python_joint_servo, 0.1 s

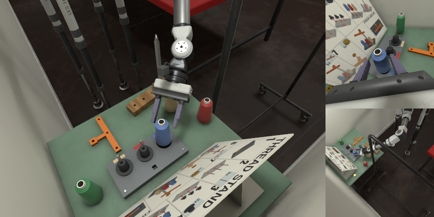R joints -21 100 125 79 -11 15 92, 889 -285 896, 34 -78 -53, -92 -40 0, 57. Torso joints 672. Base. Camera 1135 -504 1379, -46 41 -79, 72 69 -7
arm.servo_j([-0.374, 1.739, 2.179, 1.378, -0.194, 0.257, 1.603])
arm.gripper.move(0.057)
torso.move(0.672)
base.move(0.000, 0.000, 0.000)

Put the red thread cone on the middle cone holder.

arm.servo_j([-0.464, 1.798, 2.157, 1.491, -0.203, 0.191, 1.576])
arm.gripper.move(0.072)
